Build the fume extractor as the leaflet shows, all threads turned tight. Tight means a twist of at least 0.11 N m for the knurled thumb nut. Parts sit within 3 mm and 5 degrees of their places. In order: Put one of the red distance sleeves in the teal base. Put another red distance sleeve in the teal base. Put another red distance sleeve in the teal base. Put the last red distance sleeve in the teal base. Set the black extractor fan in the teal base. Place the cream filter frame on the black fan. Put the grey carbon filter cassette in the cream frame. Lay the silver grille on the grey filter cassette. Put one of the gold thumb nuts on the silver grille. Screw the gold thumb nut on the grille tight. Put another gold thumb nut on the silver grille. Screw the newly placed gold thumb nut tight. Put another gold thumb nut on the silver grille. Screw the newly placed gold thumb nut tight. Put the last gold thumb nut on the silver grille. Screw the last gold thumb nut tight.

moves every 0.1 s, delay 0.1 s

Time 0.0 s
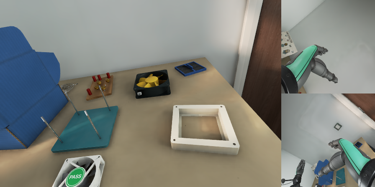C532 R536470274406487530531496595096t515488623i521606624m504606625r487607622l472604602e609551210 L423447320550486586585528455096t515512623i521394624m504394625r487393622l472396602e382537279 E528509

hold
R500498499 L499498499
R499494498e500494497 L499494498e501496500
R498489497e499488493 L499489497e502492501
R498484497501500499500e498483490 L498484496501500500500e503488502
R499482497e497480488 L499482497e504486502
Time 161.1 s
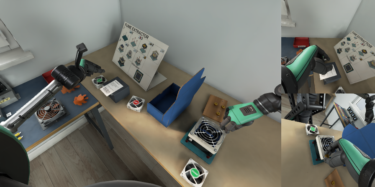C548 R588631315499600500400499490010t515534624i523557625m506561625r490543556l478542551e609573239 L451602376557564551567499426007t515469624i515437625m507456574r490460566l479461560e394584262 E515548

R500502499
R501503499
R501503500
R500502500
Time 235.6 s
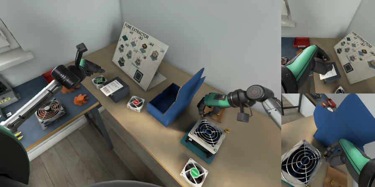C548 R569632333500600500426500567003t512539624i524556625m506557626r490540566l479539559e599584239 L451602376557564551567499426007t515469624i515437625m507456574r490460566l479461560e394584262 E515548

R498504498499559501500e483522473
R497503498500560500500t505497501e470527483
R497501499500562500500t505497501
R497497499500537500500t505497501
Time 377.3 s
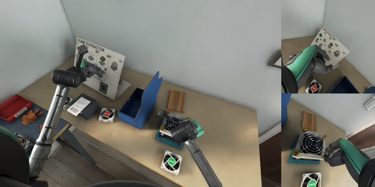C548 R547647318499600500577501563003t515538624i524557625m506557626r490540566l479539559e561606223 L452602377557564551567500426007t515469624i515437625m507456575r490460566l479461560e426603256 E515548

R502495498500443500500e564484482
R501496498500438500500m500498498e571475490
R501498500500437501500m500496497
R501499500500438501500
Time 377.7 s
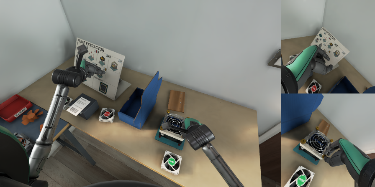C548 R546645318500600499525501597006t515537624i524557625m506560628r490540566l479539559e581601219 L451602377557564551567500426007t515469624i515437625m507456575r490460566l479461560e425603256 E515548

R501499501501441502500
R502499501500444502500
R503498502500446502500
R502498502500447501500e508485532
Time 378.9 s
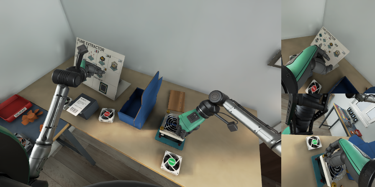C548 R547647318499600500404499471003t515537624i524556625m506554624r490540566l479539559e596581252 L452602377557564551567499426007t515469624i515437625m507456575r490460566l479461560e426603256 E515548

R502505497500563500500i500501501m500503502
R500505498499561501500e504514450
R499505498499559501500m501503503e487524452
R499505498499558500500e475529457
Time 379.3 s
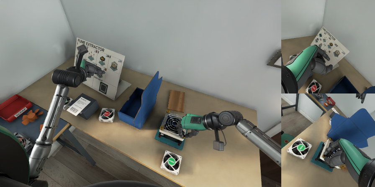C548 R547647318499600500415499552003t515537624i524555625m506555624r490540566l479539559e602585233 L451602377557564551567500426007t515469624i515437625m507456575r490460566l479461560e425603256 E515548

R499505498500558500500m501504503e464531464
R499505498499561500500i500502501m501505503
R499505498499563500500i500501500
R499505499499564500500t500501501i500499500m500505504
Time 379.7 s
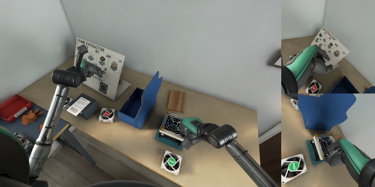C548 R547647318499600500480500598004t515537624i524557626m507555624r490540566l479539559e588597218 L451602377557564551567500426007t515469624i515437625m507456575r490460566l479461560e425603256 E515548

R498506499499565500500m500505504e432521506
R498506499499565500500m500506504e458510527
R498506499499560500500e481501542
R499506500499540499500e493498532
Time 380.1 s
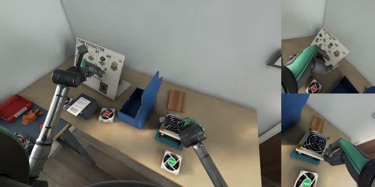C548 R547647319499600500564501577003t515538625i524556626m506556625r490540566l479539559e565606220 L452602377557564551567500426007t515469624i515437625m507456575r490460566l479461560e426603257 E515548

hold
hold
R499505499500501501500t501500500
Rt501499499m501506504
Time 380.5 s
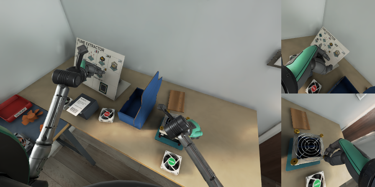C548 R547647318500600500586500551003t514538625i524556626m506556625r490540566l479539559e563605229 L451602377557564551567500426007t515469624i515437625m507456575r490460566l479461560e425603256 E515548

hold
R499501499
R499497499500496501500
R500495499500476500500
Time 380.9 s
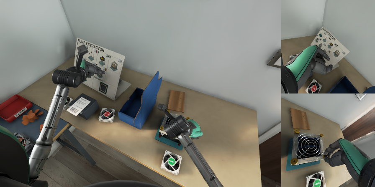C548 R546647318499600500586501551004t515537624i524556626m507557626r490540566l479539559e562605229 L451602377557564551567500426007t515469624i515437625m507456575r490460566l479461560e425603256 E515548

R501495500500454500500
R502496499500441500500m499498498e565481481
R501498499501437501500m499496497e569471488
R501499499501437501500m500496497
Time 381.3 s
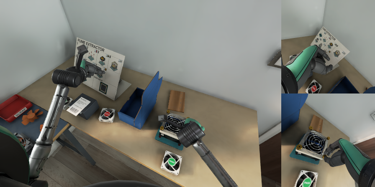C548 R546645318500600499548501588006t515537624i524556626m507561628r490540566l479539559e579601222 L452602377557564551567500426007t515469624i515437625m507456575r490460566l479461560e426603256 E515548

R501498500500438501500
R501498501500442501500
R502498501500447502500
R502499501500449502500
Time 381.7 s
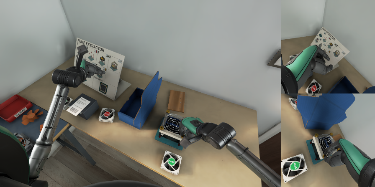C548 R546645317501600499463501593004t515537624i524556626m507557625r490540566l479539559e601587225 L451602377557564551567500426007t515469624i515437625m507456575r490460566l479461560e425603256 E515548

R502498502501450501500
R501499502501449501500
R500499502500445501500
R499500502499440501500
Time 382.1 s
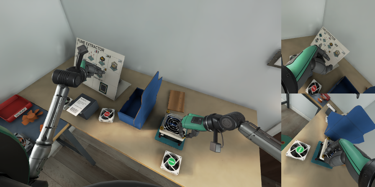C548 R547645317501600500411501546004t515537624i524556626m507557625r490540566l479539559e606578236 L451602377557564551567500426007t515469624i515437625m507456575r490460566l479461560e425603256 E515548

R499503502499437501500
R499507501499445500500
R499507500499486500500
R500506499499531500500e514503477
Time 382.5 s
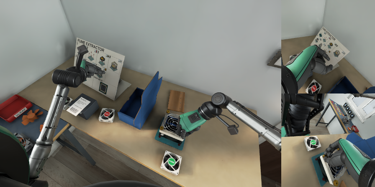C548 R547647318499600501406499466004t515537624i524556626m507556625r490540566l479539559e597578254 L451602377557564551567500426007t515469624i515437625m507456575r490460566l479461560e425603256 E515548

R502506498500557499500
R502505498500563499500i500502500m499502502
R501505497499562500500e513510451
R499505498499559501500m500502502e493526448
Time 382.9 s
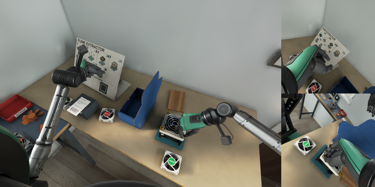C548 R547647318500600500403500525003t515537624i524555625m506555624r490540566l479539559e604579242 L451602377557564551567500426007t515469624i515437625m507456575r490460566l479461560e425603257 E515548

R499505498500557501500i500502500e476536450
R500505498500557500500i500501500m501504503e466536457
R500505498499558500500t500501500e456536466
R499505498499561500500i500499500m500504504e443537475
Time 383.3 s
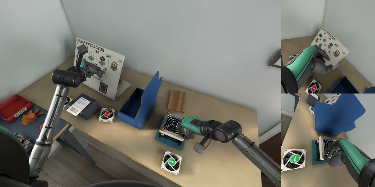C548 R546647318499600500451499587004t515536624i524557625m506554624r490540566l479539559e598590223 L451602377557564551567500426007t515469624i515437625m507456575r490460566l479461560e425603256 E515548

R499505498499564500500m500505504
R499505499499565500500
R499505499499565500500e438518514
R498503499499564500500m501506504e464507535
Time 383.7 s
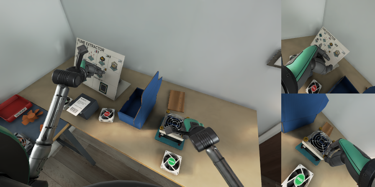C548 R547647318499600500535500594003t515537624i524556625m506555624r490540566l479539559e572604216 L451602377557564551567500426007t515469624i515437625m507456575r490460566l479461560e425603256 E515548

R499499499e495499529
R500495500500491500500e528493505
R502494500500454500500e554486486
R502495499500439500500m500501500e566477484
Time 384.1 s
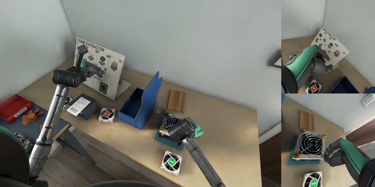C548 R546646318499600499572501569005t515537624i524556625m507559628r490540566l479539559e568604224 L452602377557564551567500426007t515469624i515437625m507456575r490460566l479461560e426603256 E515548

R501497498500437501500m500497497e566469492
R501498499501437501500m500496497
R501499501501440501500
R501498502500444502500
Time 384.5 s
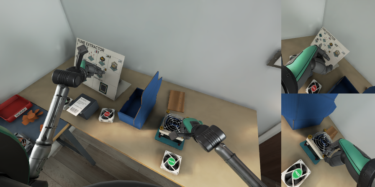C548 R546645317501600499493501600005t515537624i524556625m507557626r490540566l479539559e593593222 L451602377557564551567500426007t515469624i515437625m507456575r490460566l479461560e425603256 E515548

R502498502500448502500
R502498501501450502500e521470531
R502499501500450501500e510477535
R502499502500448500500
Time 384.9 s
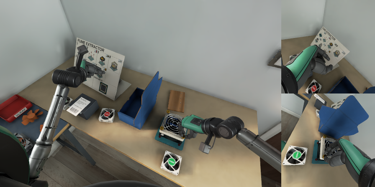C548 R546645317500600500426500568004t515537624i524556625m507556625r490540566l479539559e607580231 L451602377557564551567500426007t515469624i515437625m507456575r490460566l479461560e425603256 E515548

R500498502500443501500
R499501501499438501500
R499506502499436501500
R499508501499463500500
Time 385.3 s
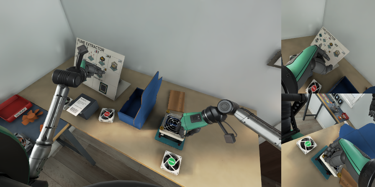C548 R547646318500600501400500495004t515537624i524556625m507556625r490540566l479539559e602577248 L451602377557564551567500426007t515469624i515437625m507456575r490460566l479461560e425603256 E515548

R499506500500511500500
R501506498500547499500e523503463
R502505498500561500500m499503502e528501454
R502505498499560500500e522501456
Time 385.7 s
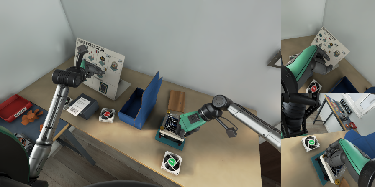C548 R547647318500600501400500492003t515537624i523555625m507554623r490540566l479539559e601578249 L452602377557564551567500426007t515469624i515437625m507456575r490460566l479461560e426603256 E515548

R501505498499555500500m500503503e513504461
R500505498500550500500m500503503
R500505498500548500500i500501501
R500505498499547501500t500500501m500505504
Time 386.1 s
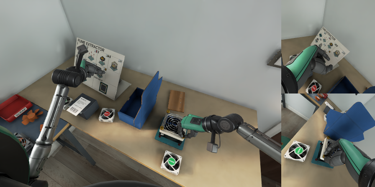C548 R547647318500600500424500565003t515537624i523556625m506554624r490540566l479539559e607579234 L451602377557564551567500426007t515469624i515437625m507456575r490460566l479461560e425603256 E515548

R499505498499548501500
R499505498499554500500i501500500m501506504
R499505499499561500500t501501500
R499505499500564500500i500500499m501507504
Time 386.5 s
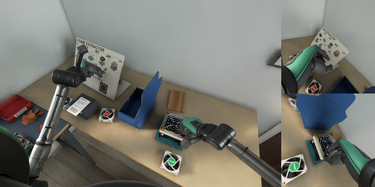C548 R546647318499600500482500598003t514537625i524557626m506554624r490540566l479539559e599588225 L451602377557564551567500426007t515469624i515437625m507456575r490460566l479461560e425603256 E515548

R499505500500565500500
R499505500500565500500t501500499m501507504
R498505500499559500500m501507504e437517521
R498505499499537500500m501507504
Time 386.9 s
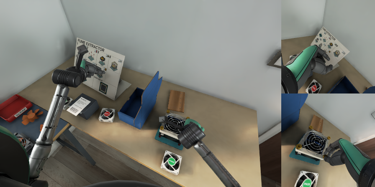C548 R547647318499600500566500576003t515538625i524557625m506555625r490540566l479539559e574603225 L452602377557564551567500426007t515469624i515437625m507456575r490460566l479461560e426603256 E515548

hold
R500506499500503500500
hold
hold
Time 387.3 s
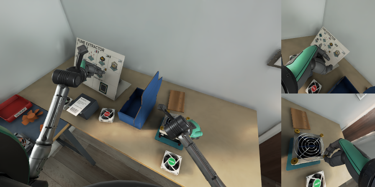C548 R546647318500600500586500551004t515538624i524557625m507557625r490540566l479539559e565605229 L451602377557564551567500426007t515469624i515437625m507456575r490460566l479461560e425603256 E515548

hold
Rm500506503
hold
hold
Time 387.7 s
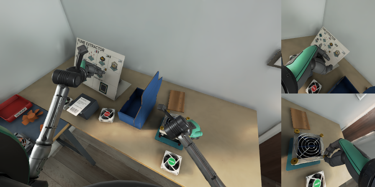C548 R546647318500600500586500551004t515538624i524557625m507557625r490540566l479539559e565605230 L451602377557564551567500426007t515469624i515437625m507456575r490460566l479461560e425603256 E515548

Rm500506504
hold
hold
hold
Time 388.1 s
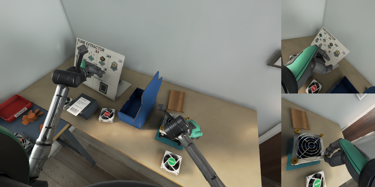C548 R546647318500600500586500551004t515538624i524557625m506557625r490540566l479539559e565605230 L451602377557564551567500426007t515469624i515437625m507456575r490460566l479461560e425603256 E515548

hold
Rm500505504
hold
hold
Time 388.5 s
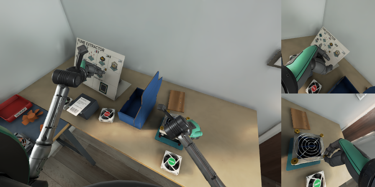C548 R546647318500600500586500551004t515538624i524557625m506556625r490540566l479539559e565605230 L451602377557564551567500426007t515469624i515437625m507456575r490460566l479461560e425603256 E515548

R500501499
R500497499500497501500
R501496499500476501500
R502495500500453500500m501504501
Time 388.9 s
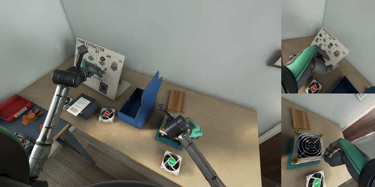C548 R546646318499600499585501552005t515538624i524557625m506558627r490540566l479539559e565605229 L451602377557564551567500426007t515469624i515437625m507456575r490460566l479461560e426603256 E515548

R502496499501440500500m501500499e564479481
R501497499501438501500m500496497e567470488
R501499499500437501500
R501499500500438501500m499497498
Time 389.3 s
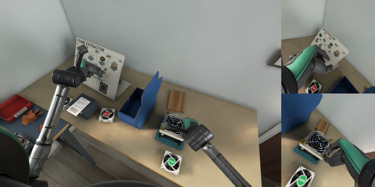C548 R546645318500600499527501596006t515538624i524557625m507560627r490540566l479539559e587597223 L451602377557564551567500426007t515469624i515437625m507456575r490460566l479461560e425603256 E515548

R501498501501442501500
R501498501501447502500
R502498501501450502500
R502498502500451501500
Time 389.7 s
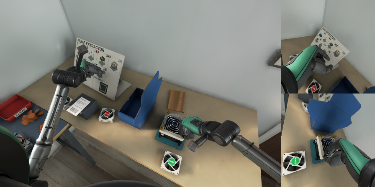C548 R546645317501600499447501585004t516538624i524557625m506557625r490540566l479539559e605582228 L451602377557564551567500426007t515469624i515437625m507456575r490460566l479461560e425603256 E515548

R502498502500451501500
R500499502500446501500
R500500502500441501500
R499503502500438501500
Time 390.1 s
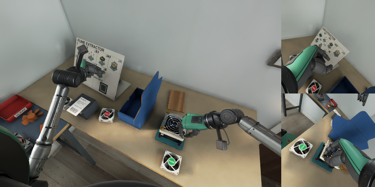C548 R547645317500600500404500530004t516538624i524557625m506557625r490540566l479539559e606577240 L451602377557564551567500426007t515469624i515437625m507456575r490460566l479461560e425603256 E515548

R499507502499442500500
R499508501499481500500
R499506499499527499500e513502480
R502506497500556499500m501502501e528502457
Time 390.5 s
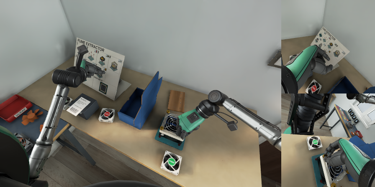C548 R547647318499600500406499465003t515538624i524557625m506555624r490540566l479539559e597578255 L452602377557564551567500426007t515469624i515437625m507456575r490460566l479461560e426603256 E515548

R503505497500563500500i500500501
R501505497499561501500t500500501m501503503e515507453
R499505497499557501500e497522452
R498505498499556500500m500502503e480534451
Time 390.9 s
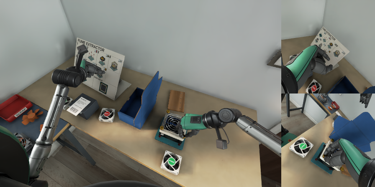C548 R547647318499600500410499543003t515537624i524556625m506556624r490540566l479539559e606578238 L451602377557564551567500426007t515469624i515437625m507456575r490460566l479461560e425603257 E515548

R499505497499556499500i500501500m500503503e470536457
R499505497499557500500t500501499i500501500m500504503e461536465
R499506498500560500500m500505503
R499506498500563500500
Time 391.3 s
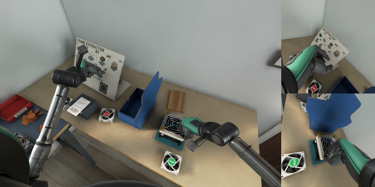C548 R546647318499600500466500594003t515537625i524556625m506555624r490540566l479539559e596592221 L451602377557564551567500426007t515469624i515437625m507456575r490460566l479461560e425603256 E515548

R499506498499565500500m501505503
R499505498499565500500t501500500e431523508
R499504499498564500500m501504503e454511529
R500501499499546500500e482502531
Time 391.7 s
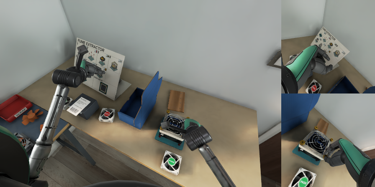C548 R547647318499600500551500586004t515538624i524556626m507557625r490540566l479539559e569605218 L452602377557564551567500426007t515469624i515437625m507456575r490460566l479461560e426603256 E515548

R501497499500501500500
R502494498500460500500m499500501
R502494497500440500500m499499501
R502496498500437500500m499497499
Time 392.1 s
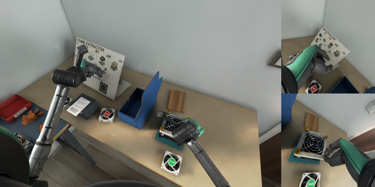C548 R546646318499600499560501580006t515537624i524556626m507560627r490540566l479539559e573603222 L452602377557564551567499426007t515469624i515437625m507456575r490460566l479461560e426603255 E515548

R501498500501437501500m500497498
R501499501501439501500
R501499501500443501500
R502498501500446501500
